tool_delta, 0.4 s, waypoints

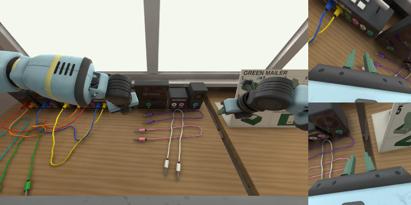R 321 376 302, 0 91 42, 100 0 1, 26. L -137 383 325, -16 91 39, 92 0 39, 26. Base. Head 0 46. Camera 503, 0 72 70, 100 0 0

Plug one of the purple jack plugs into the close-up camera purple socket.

R500500500500500500500 L480550501525500448500 B500500500
